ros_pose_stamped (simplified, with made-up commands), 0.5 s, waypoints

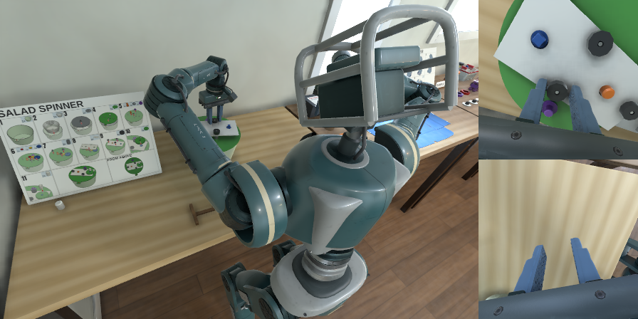R 359 -293 203, 0 0 -100, -93 -38 0, 34. L 532 91 156, 0 1 -100, -13 99 1, 31. Base. Camera -211 410 695, 63 -38 -68, -45 -89 9
right_pose: {position: {x: 0.3589, y: -0.2935, z: 0.2033}, orientation: {x: 0.830, y: -0.558, z: 0.001, w: 0.002}}
right_gripper: {position: 0.0338}
left_pose: {position: {x: 0.5317, y: 0.0912, z: 0.1562}, orientation: {x: -0.068, y: 0.998, z: 0.003, w: 0.002}}
left_gripper: {position: 0.0307}
base: {forward: 0.0000, left: 0.0000, turn_left: 0.000}

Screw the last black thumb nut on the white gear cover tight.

right_pose: {position: {x: 0.3596, y: -0.2933, z: 0.2037}, orientation: {x: 0.830, y: -0.558, z: 0.001, w: 0.002}}
left_pose: {position: {x: 0.5309, y: 0.0907, z: 0.1556}, orientation: {x: -0.410, y: 0.912, z: 0.004, w: 0.001}}
left_gripper: {position: 0.0000}
base: {forward: -0.0001, left: 0.0000, turn_left: 0.000}
